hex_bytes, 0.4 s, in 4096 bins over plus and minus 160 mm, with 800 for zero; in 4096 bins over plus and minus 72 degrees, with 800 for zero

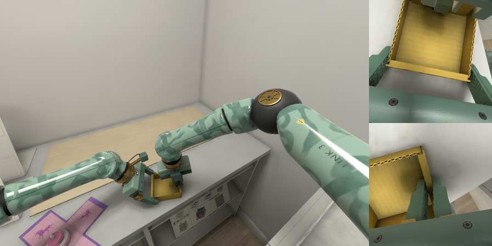R -22 504 328, 14 99 2, 98 -14 17, 9. L -115 512 313, 61 78 11, 17 0 -99, 101. Base. Camera 530, 0 56 83, 100 0 0

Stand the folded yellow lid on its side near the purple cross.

8067F480D6D3806800F17800800800800800800142800800800
